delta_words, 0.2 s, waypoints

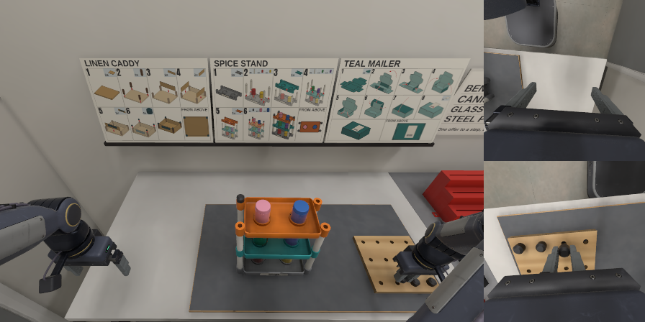R 492 718 283, 0 100 1, -100 0 0, 22. L -348 570 242, 0 100 0, -100 0 0, 110. Base. Head 0 41. Camera 788, 0 66 75, 100 0 0

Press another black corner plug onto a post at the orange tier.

R left 9 up 53 away 1 tipaway 0 close 22 L right 0 tipaway 0 E499500
